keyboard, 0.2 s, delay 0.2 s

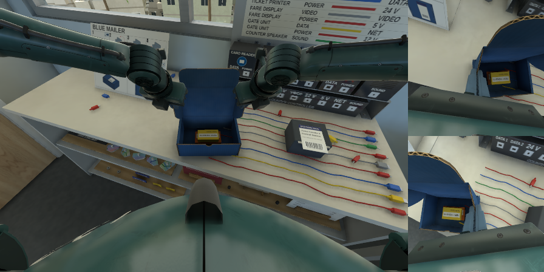R 127 333 413, -13 86 50, 96 -2 28, 2. L -95 332 410, 10 86 50, 97 3 -25, 2. Base. Head 0 50. Camera 1257, 0 77 64, 100 0 0

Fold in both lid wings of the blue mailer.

R> a4 f10 s13 i8 e5 j1 x1 L> d5 f10 s13 i8 q5 l1 x2
